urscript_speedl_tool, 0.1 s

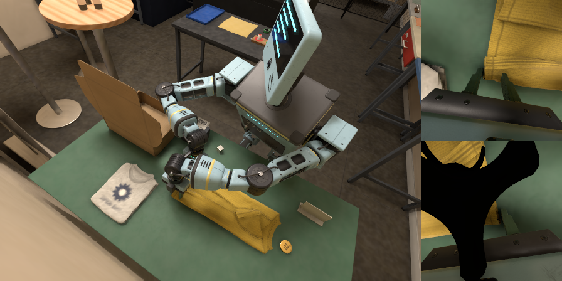R 9 885 463, -2 99 -16, -85 7 52, 41. L -66 881 330, -2 99 -15, 85 -6 -52, 42. Base. Camera 900, 8 81 58, 99 -10 0

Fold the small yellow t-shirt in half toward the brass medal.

speedl(in_tool([-0.001, 0.000, 0.005, 0.00, 0.00, 0.00]), a=5) # right
rq_move(160) # right
speedl(in_tool([-0.003, -0.003, 0.006, 0.00, 0.00, 0.00]), a=5) # left
rq_move(159) # left
set_base([0.000, 0.000, 0.00])
